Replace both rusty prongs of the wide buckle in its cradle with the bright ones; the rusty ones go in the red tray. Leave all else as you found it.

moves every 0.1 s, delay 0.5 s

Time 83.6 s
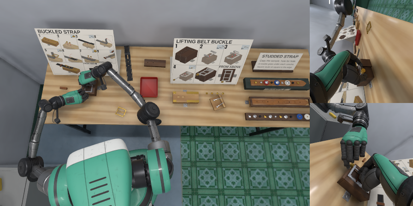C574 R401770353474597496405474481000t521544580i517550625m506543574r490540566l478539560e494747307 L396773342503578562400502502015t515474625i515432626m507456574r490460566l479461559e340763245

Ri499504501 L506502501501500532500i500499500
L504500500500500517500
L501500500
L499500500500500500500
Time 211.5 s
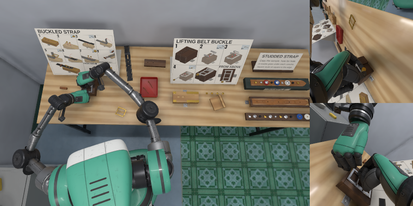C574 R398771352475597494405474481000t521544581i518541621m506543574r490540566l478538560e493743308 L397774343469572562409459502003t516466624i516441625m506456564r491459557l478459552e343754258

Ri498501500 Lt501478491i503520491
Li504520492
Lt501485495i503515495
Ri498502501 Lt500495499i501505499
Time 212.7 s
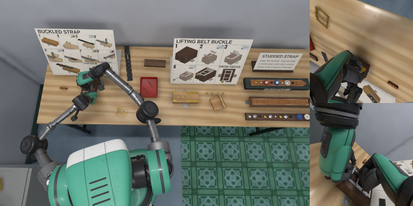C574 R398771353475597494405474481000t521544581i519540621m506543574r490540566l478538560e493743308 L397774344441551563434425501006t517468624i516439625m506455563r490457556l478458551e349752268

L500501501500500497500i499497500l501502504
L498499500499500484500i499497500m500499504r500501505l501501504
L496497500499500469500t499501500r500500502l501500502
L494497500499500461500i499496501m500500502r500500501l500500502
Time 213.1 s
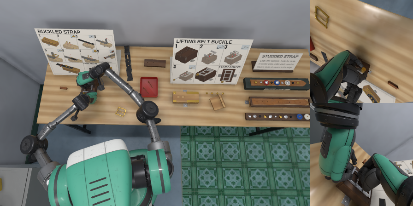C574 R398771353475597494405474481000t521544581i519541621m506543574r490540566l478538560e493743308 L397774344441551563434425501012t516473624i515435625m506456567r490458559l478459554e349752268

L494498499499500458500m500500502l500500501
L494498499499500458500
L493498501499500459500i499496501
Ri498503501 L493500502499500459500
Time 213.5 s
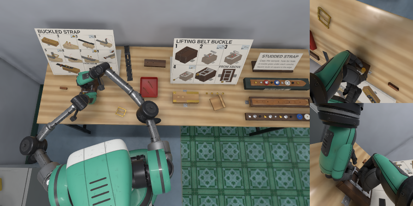C574 R398771353475597494405474481000t521544581i518541621m506543574r490540566l478538560e493743308 L397774343449560562424435501013t516474624i515433625m506457572r490460565l479461558e345753262

Ri498503501 L493502503499500459500
L493504504499500459500i499496500
L494505504499499459500i500501499
L494506504499499459500i500502499e522539489
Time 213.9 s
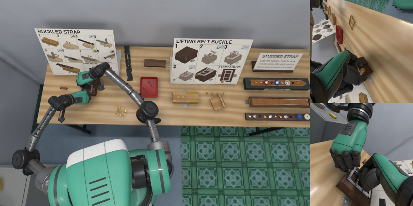C574 R398771353475597494405474481000t521544581i519541621m506543574r490540566l478538560e493743308 L396773342491578562401487502015t515474624i515432625m506457574r490460566l478461559e338757246

L495507503500500462500i500502500e526538494
L497506503500500475500
Ri498502501 Li500501500
L501501501500500498500
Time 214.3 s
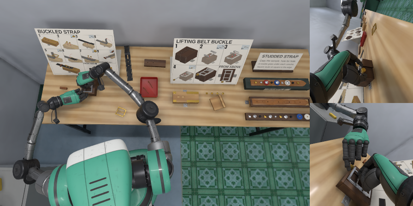C574 R398771353475597494405474481000t521544581i518541621m506543574r490540566l478538560e493743308 L395773343535571561410544502016t515474624i515429626m506457574r490460566l478461559e340768237

hold
hold
L501501502t500498500i500503500
L502501503t500496500i500505500
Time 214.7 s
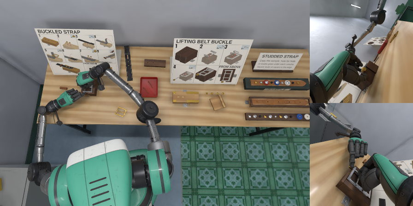C574 R398771353475597494405474481000t521544581i519541621m506543574r490540566l478538560e493743308 L394774343562550561437578501015t515475624i515431626m506457574r490460566l478461559e348778235

Lt500496500i500505500
Ri498503501 Lt500496500i500505500
Lt500496500
L500501501500500503500i500502500
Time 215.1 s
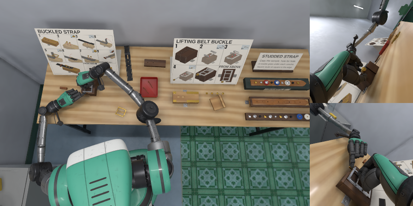C574 R398771353475597494405474481000t521544581i519541621m506543574r490540566l478538560e493743308 L394774343562549561437578501014t515474624i515432625m506457574r490460566l478461559e348778235

L502499501500501516500t501492498i502511497m500500499r500500499l501500499
L504497501500501531500t502481493i504522491m500500497r500500497l501500497
L505497501500500539500t502484494i504519493
L506498500500500541500t501483494i503517494m500500497r500500497l501500497
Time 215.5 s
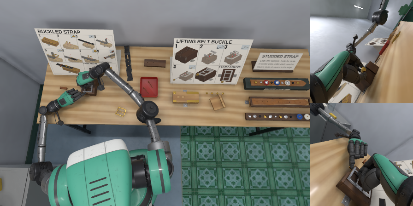C574 R398771353475597494405474481000t521544581i518541621m506543574r490540566l478538560e493743308 L395774344562549561437578501006t515468624i515438626m506457574r490460566l478461559e348778236

Ri498502501 L506498500500500541500m500500497r500500497
L506499500500500542500m500500497l501499498
L506501501501500542500t501486496i502514495m500500497r500500497l500500498
L506502501501500541500t500490497i501511496m500500497l500500498
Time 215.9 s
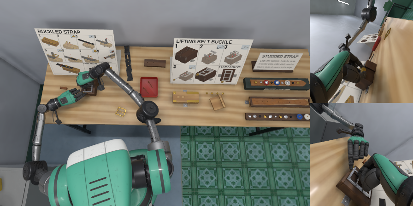C574 R398771353475597494405474481000t521544581i518541621m506543574r490540566l478538560e493743308 L395774344541568561414551502002t516466624i517441625m506457572r490460563l479461557e341768238

L506503501501500541500t501492498i501509497m500500497r500499497l500500498
L506503502500500541500t500495498i500506498m500500497l500499498
L506504502500500541500t500496499i500504499m500499498l500499499
Ri498503501 L505504502501500538500t500497499i500502499m500499500r500498500l500499500
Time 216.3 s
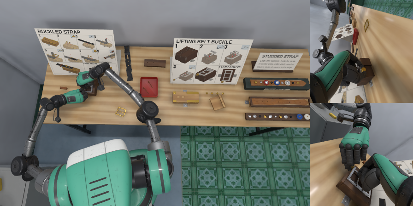C574 R398771353475597494405474481000t521544581i518541622m506543574r490540566l478538560e493743308 L396773344491578562401487502002t516467624i516441625m507456568r490460560l479461554e338757247

L503502502501500525500t500492498i501505498r500499501l500499501
Lt500491498i501507498r500499500l500499500
Lt501487497i502511497m500500499
Lt501485495i503516495r500499499
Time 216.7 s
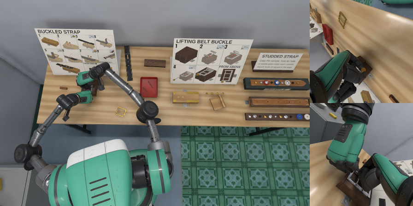C574 R398771353475597494405474481000t521544581i518541622m506543574r490540566l478538560e493743308 L397774344454564562419441501004t516468624i516441625m507456565r490459557l479460552e345753262

Lt501489496i502511496
Lt500497499i500504499
Lt500501500i499499500m500500501r500501501
L500501501t500501500i499498500
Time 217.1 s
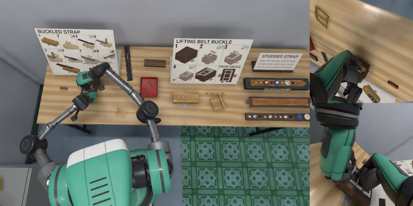C574 R398771353475597494405474481000t521544581i518541621m506543574r490540566l478538560e493743308 L397774344441551563434424501004t516467624i516441625m507455565r490458558l478459552e349751268

Lt500502500i500498500
Lt500502500i500497500
Lt500505500i500494500m500500501r500500501l500501501
Lm500499503r500502503l501502503
Ri498502501 Lt499503500i499496500m500501507r500502503l500501502
Li499497500r500502503l501502503
L500501501500500498500i499497500r500500502l501502503
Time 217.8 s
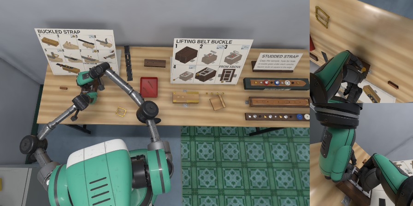C574 R398771353475597494405474481000t521544581i518541621m506543574r490540566l478538560e493743308 L397774344442552563434425501008t516470624i516438626m507455565r490458558l478459552e349751268

L499499500499500484500m499500502r500500502
Ri498503501 L496498500499500469500i499497500m499500502r500500502l500500502e478503471
Ri498503501 L494496500499500460500r500500502
Ri498504501 L494497499499500458500i499496500m500500501
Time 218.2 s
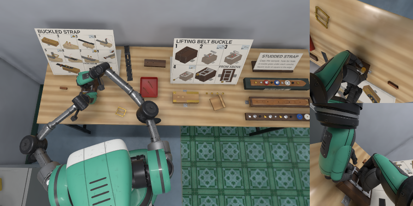C574 R398771353475597494405474481000t521544581i518541621m506543574r490540566l478538560e493743308 L397774344442552563434425501013t515474624i516434625m507456571r490461561l478461555e349751268

L494497499499500459500i498495501r500499501l500499501
L493499501499500459500r500499501
L493500502499500459500l500499501
L492502504499499459500
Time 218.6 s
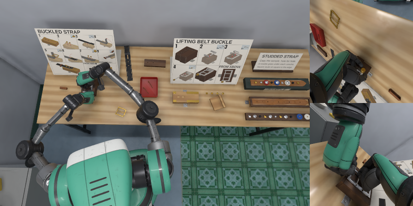C574 R398771353475597494405474481000t521544581i519540621m506543574r490540566l478538560e493743308 L397774343463569562412452501013t515474624i516434625m506457574r491461564l479462558e342753258

Ri498502501 L492504504499499459500i500499500
L493505504500500459500i500502500
Ri499501501 L494506504500500459500i501502500
Ri499500500 L495507503499500461500
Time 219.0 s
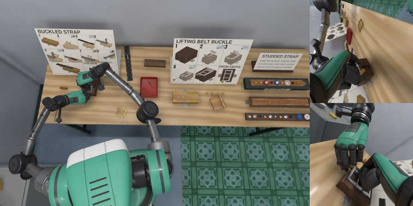C574 R398771353475597494405474481000t521544581i518542621m506543574r490540566l478538560e493743308 L396773342508579561400509502015t515474624i515431625m506456574r491460565l479461559e336757243

L497506502499500475500
L500503502500500490500
hold
L501502501
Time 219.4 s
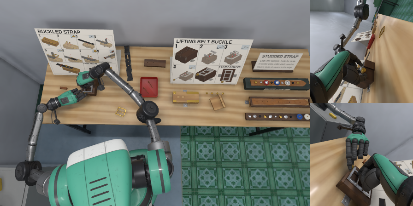C574 R398771353475597494405474481000t521544581i518541621m506543574r490540566l478538560e493743308 L395773343550562561421562501015t515474624i515431626m506456574r491460566l479461559e341770236

hold
Ri499500500
R501499505
R501493505
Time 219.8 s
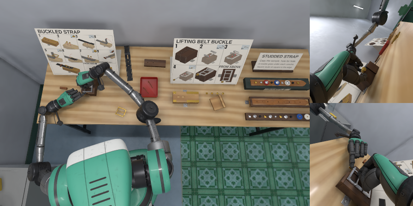C574 R398771353475597494405474481000t521544581i519541621m506543574r490540566l478538560e493743308 L394774343562549561437578501015t515474624i515431626m506456574r491460566l479461559e347777235

R501488505
R501486504
R500489501
R500493499i499505503
Ri499506503
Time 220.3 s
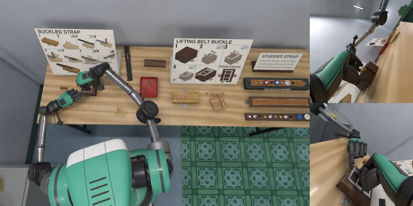C574 R398771353475597494405474481000t521544581i519541621m506543574r490540566l478538560e493743308 L394774343562549561437578501015t515474624i515431626m506456574r491460566l479461559e347777235

Ri499505502
hold
Ri500501500
Ri500502501
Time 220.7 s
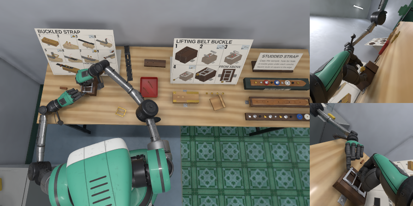C574 R398766354475597495405474481000t521544581i518541621m506543574r490540566l478538560e492740308 L395774344562550561437578501015t515474624i515431626m506456574r491460566l479461559e347777235

R500503499i500502501
R500509500e501501500
R500511500
R500509500
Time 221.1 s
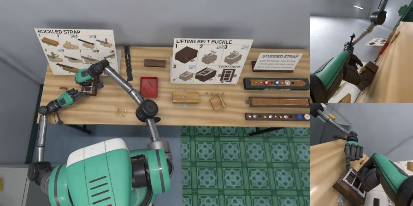C574 R398766354475597495405474481000t521543581i518545624m506543574r490540566l478538560e492740308 L394774344562550561437578501015t515474624i515431626m506456574r491460566l479461559e347777235

R500507499
R500506500
R501507500i499501500
hold
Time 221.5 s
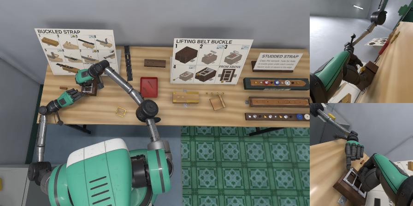C574 R398768354475597495405474481000t521544581i518547624m506543574r490540566l478538560e493741308 L394774344562550561437578501015t515474624i515431626m506456574r491460566l479461559e347777235

hold
Ri500501500
Ri499502501
Ri499503501 Lt500496500i500506500
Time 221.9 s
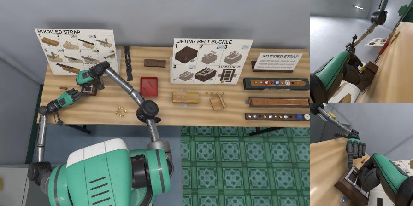C574 R398770354474596495405474481000t521544581i518547624m506543574r490540566l478538560e493742308 L395774343562550561437578501015t515474624i515431626m506456574r491460566l479461559e347777235

Ri499502501 L500500502
Ri499500500 Lt500496500i500506500
Ri500499500 Lt500496500i500504499
Ri500498499 Lt500501500
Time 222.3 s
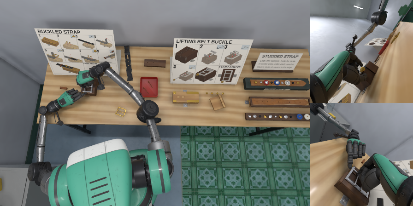C574 R398770354474596495406473481000t521544581i517549625m506543574r490540566l478538560e493742308 L395774343562550561437578501015t515474624i515431626m506456574r491460566l479461559e347777235

Lt501492497i502512496m500500499r499500499l500500499
Ri500497499 L501500501500500509500t502480493i504523491m500500497r499500497l500500497
L503498501500500524500t504469486i507533483r500500497l501500497e479472503
Ri500499500 L504496500501500536500t505462479i508539476m500500497r500500497
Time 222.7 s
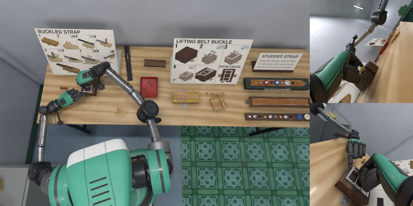C574 R398770354474596495406473481000t521544581i517549625m506543574r490540566l478538560e493742308 L395774344562550561437578501008t515470624i515437626m506456574r491460566l479461559e347777236

Ri500498499 L505496500501500541500t505463480i508537477m500500497r500500497l501499498
L506497500500500541500t505465482i508536479m500500497l501499498
L506497500500500541500t504469485i507534482m500500497r500500497l500500498
Ri500499500 L506499500501500541500t503474489i506529486m500500497l500500498
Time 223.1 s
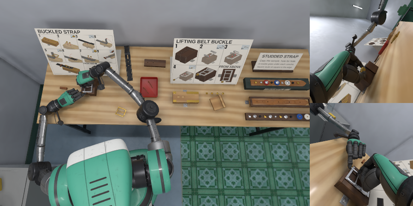C574 R398770353474596495406473481000t521544581i517549625m506543574r490540566l478538560e493742308 L395774344558555561431572501002t516466623i516441625m506456572r490460563l478461557e343773236

Ri500499500 L506500500501500541500t502479492i505523490m500500497r500499497l500500498
Ri500501500 L506501501501500541500t501485495i503517493m500500497l500499498
R501506502i500499500 L506502501501500541500t500490497i502512496m500500497r500499498l500499498
L506503501501500541500t500493498i502509497r500499499
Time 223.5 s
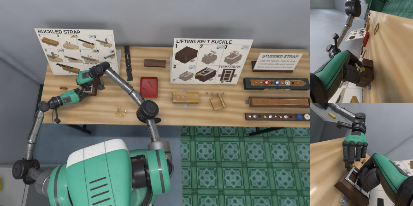C574 R397770353474596495406473481000t521544581i517547624m506543574r490540566l478538560e493742308 L396774344514578561401517501001t516465623i516441625m506456568r490460560l479460554e337758242

Ri500497499 L506504501500500541500t499494498i501507498m500499498l500499499
L505503501500500532500t499492497i501508497r499499499
L504502501500500517500t500487496i502513496r499498499
Lt501481493i503517493
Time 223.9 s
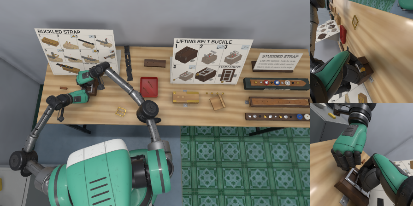C574 R398770353474596495406473481000t521544581i517549625m506543574r490540566l478538560e493742308 L397774344469572562409460501003t516467624i516441625m506456564r490459557l478459552e341752256

Lt502475490i504522490
Lt501479492i503518492
Ri500498499 Lt500490497i501509497
Lt500501500i499500500
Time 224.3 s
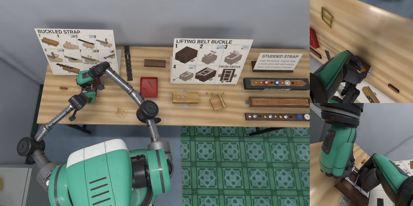C574 R398770354474596495406473481000t521544581i517548625m506543574r490540566l478538560e493742308 L397774344442552562433425500004t516468624i516442625m506455563r490458556l478458551e348750268

Ri500497499 Lt500501500i500499500
Lt500501500i500498500
Lt500501500i500498500
Ri500498499 Lt500502500i500497500
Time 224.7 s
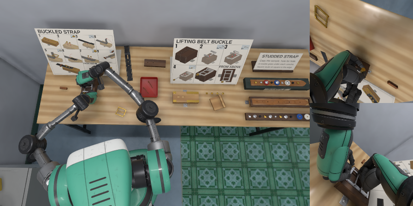C574 R397770353474596495406473481000t521544581i517548624m506543574r490540566l478538560e493742308 L397774344441551562435424500004t516468624i516442625m506455562r489457556l478458551e349750268

Lt499504500i499494500m500501504r500502503l500501503
Lt499505500i499494500r500501503
Ri501496499 Lt499503500i499495500m500501508r500502506l501502506
Ri500497499 Lt499500500i499495501m500500505r500501504l501501503
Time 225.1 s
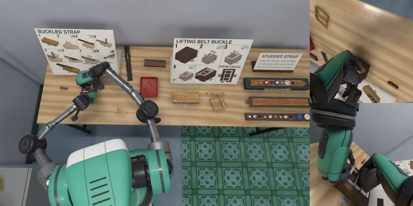C574 R397770354474596495406473481000t521544581i517548624m506543574r490540566l478538560e493742308 L398774344441551562434425500007t516471624i516441625m506455562r489457556l478458551e349750268

Ri501496499 L499499501499500491500m500500503l500500503
Ri500498499 L497498500499500476500i499495501m500500502r500500502l500500502
L495497499499500464500m500500502
Ri500499499 L494496499500500459500i499495501m500500502r500500502e474504458
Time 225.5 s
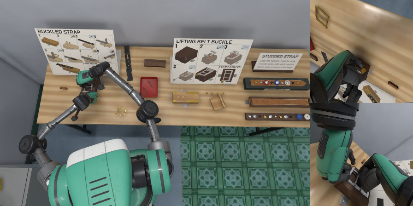C574 R397770353474596495406473481000t521544581i517548625m506543574r490540566l478538560e493742308 L398774344441551562434425500014t515475624i516436624m507456566r490458559l478459554e349750268

L494496499500500458500m500500502r500500502l501500501
L494497499500500459500m500500502
L494499501499500459500
L493501502499500458500r500501501l500501501
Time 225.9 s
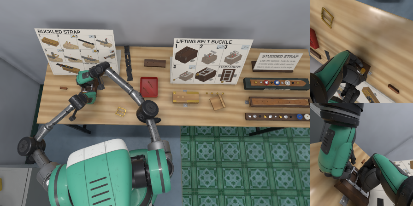C574 R397770354474596495406473481000t521544581i517547624m506543574r490540566l478538560e493742308 L397774343453563562420440501014t515474624i516434625m507457571r490459563l478460558e343752260

L493502503499500458500
Ri500501500 L493503504500499459500i499499500
L494505504500500459500i500502499
L494506503500500459500i500503499
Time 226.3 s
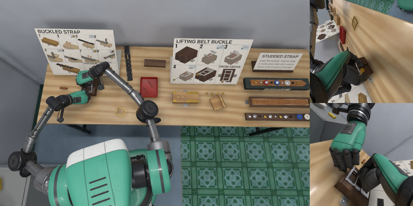C574 R397770353474596495406473481000t521543581i517546624m506543574r490540566l478538560e493742308 L396773342496579562400494502015t515474624i515432626m507457573r490459565l479460559e336754244

L496506502499500467500
L499504502500500483500
L501501501500500495500
hold
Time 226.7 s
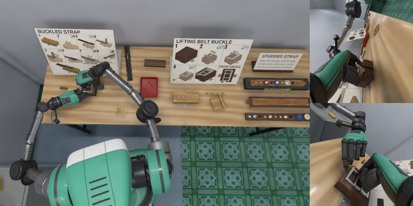C574 R397770354474596495406473481000t521543581i517546624m506543574r490540566l478538560e493742308 L395773343540568561413550501016t515474624i515429626m507457574r490460566l478461560e339766236

Ri499501500 L500501500
Lt500496500i500504500
Ri499502501
L501500501i500504500
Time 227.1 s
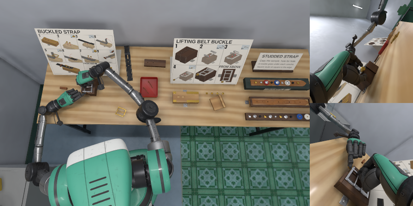C574 R397770354474596495406473481000t521543581i518547624m506543574r490540566l478538560e493742308 L394774343562549561437578501015t515474624i515432625m507457574r490460566l478461560e345776235

Lt500497500i500505500
Lt500497500
Lt500497500i500501500
L499501501t501497499i501505498
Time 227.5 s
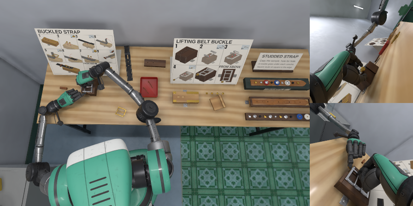C574 R397770354474596495406473481000t521543581i517547624m506543574r490540566l478538560e493742308 L394774343562549561437578501012t515472624i515434625m507457574r490460566l478461560e345776235

Lt502486495i503517494m500500498r500499498l501499498
Lt503475489i505527487m500500497r500500497
Lt505464480i508538477m500500497r500500497l501500497
Lt505464480i508538477m500500497r500500497l501500497
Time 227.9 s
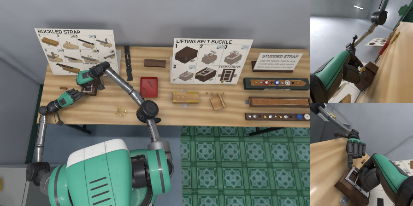C574 R398770354474596495406473481000t521544581i517548625m506543574r490540566l478538560e493742308 L395774343562549561437578501006t515468624i515438626m507457574r490460566l478461560e345776235

Lt505464480i508539476m500500497r500500497
Lt505466482i508537478m500500497r500500497l500500498
Ri500499500 Lt504470485i507534482m500500497r500499497l500500498
L500499501500500509500t504475489i506530486m500500497l500500498
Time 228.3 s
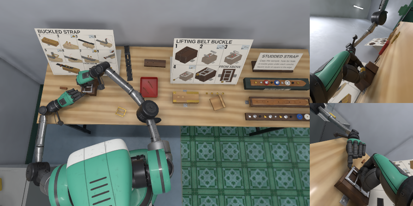C574 R398770354474596495406473481000t521544581i517548625m506543574r490540566l478538560e493742308 L395774343562549561437578501001t516465623i517440625m507456572r490460564l479460558e346776235

L503498501500500524500t503479491i505526488m500500497r500499497l500499498e480471503
L505496501500500536500t502483494i504522491m500500497l500499498
L506497500501500541500t502486495i503518493r500499498
L506498500501500541500t502488496i503515494m500499498l500499499
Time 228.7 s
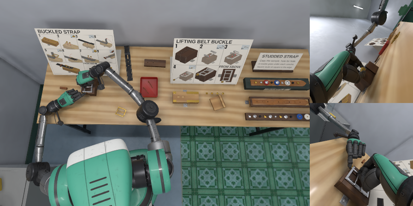C574 R398770354474596495406473481000t521544581i517548625m506543574r490540566l478538560e493742308 L395774343562549561437578501001t515464623i516440624m507456568r490460560l479461555e345776235

L506498500500500541500t501489497i502513496r500499499l500499499
L506499501500500541500t501488496i502513495r500499499l500499499
L506500501501500541500t501484494i503517493
L506502501501500541500
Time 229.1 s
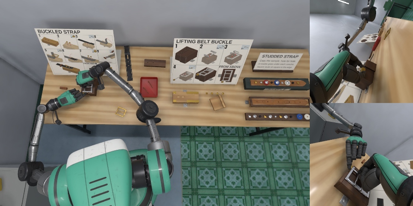C574 R397770353474596495406473481000t521544581i517548625m506543574r490540566l478538560e493742308 L395774343535571561410544501002t515466623i516441625m507456564r490459557l478460552e337762238

L506503501501500541500t502480493i504519492
L506503502501500541500t502478491i504522490
L506504501500500541500t502477490i503523489
L505504501500500532500t501477491
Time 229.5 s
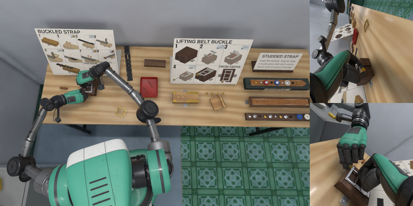C574 R398770354474596495406473481000t521544581i517548625m506543574r490540566l478538560e493742308 L396773343497579562400495501003t516466623i516441625m507455563r490458556l478458551e337753248

L503502501500500517500i504523490
Li504522490
Lt501479492i503521491
Lt501481493i503519492
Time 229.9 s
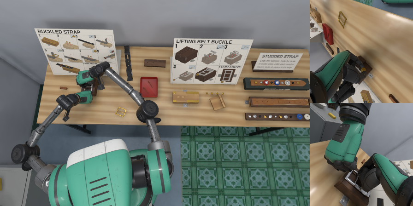C574 R398770354474596495406473481000t521544581i517548625m506543574r490540566l478538560e493742308 L397774343454563563420441500002t517466623i516441625m507455563r490457556l478458551e345750264

Lt501490497i502510497
Lt500499500i499500500
Ri500498499 Lt499501500i499499500
Lt499501500i499499500
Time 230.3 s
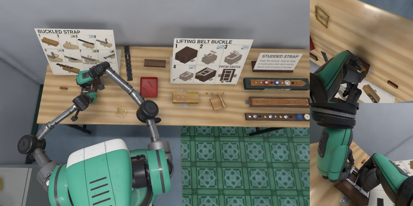C574 R397770354474596495406473481000t521544581i517548625m506543574r490540566l478538560e493742308 L397774343441551562435424500002t516466623i516442624m507455563r490457556l478458551e348749268

Ri500497499 Lt500501499i500498499
Ri500499500 Lt500502500i500498500
Lt499505500i499495500m500501504r500500503l500501503
Ri500498499 Lt499506501i499495501m500501506r500501503
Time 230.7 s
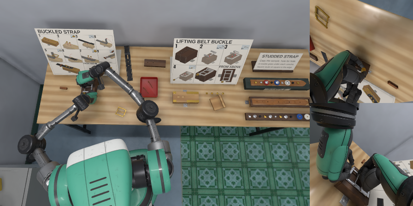C574 R398770354474596495406473481000t521544581i517548625m506543574r490540566l478538560e493742308 L398774343441551562435424500005t517468624i517440625m507455563r490457556l478458551e348749268

Lm499500506r500502507l501502506
Lt499501500i499498500m499500506r500501504l501501503
Ri500499500 L498500500500500491500i499498500m500500505r500500504l500500503
L496498499499500476500t500499500i499498500m500501504r500500502l500500502
